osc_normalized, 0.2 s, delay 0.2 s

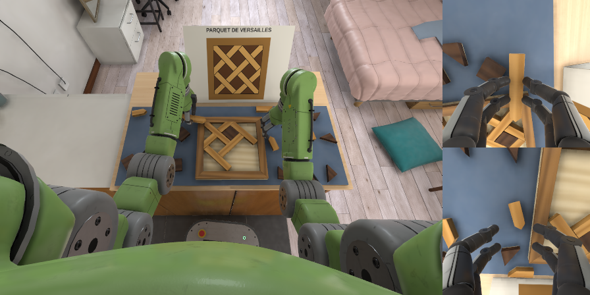R 511 -165 71, 0 1 -100, -17 98 1, 57, tips 18 -36 146, 18 36 147, -18 36 146, -18 -36 147. L 542 183 75, 1 0 -100, 100 -9 1, 19, tips 18 17 147, 18 -18 147, -18 -18 146, -18 18 146. Base. Head 5 64. Camera 95 6 752, 43 4 -90, 9 -100 0

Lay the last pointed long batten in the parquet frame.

[0.018, -0.268, -0.001, 0.015, -0.009, 0.326, 0.10, 0.000, 0.000, 0.000, 0.000, 0.000, 0.000, 0.000, 0.000, 0.000, 0.000, 0.000, 0.000, -0.160, -0.284, 0.000, -0.009, 0.001, -0.176, 0.93, 0.000, 0.000, 0.000, 0.000, 0.000, 0.000, 0.000, 0.000, 0.000, 0.000, 0.000, 0.000, 0.000, 0.000, 0.000, 0.000, 0.000]
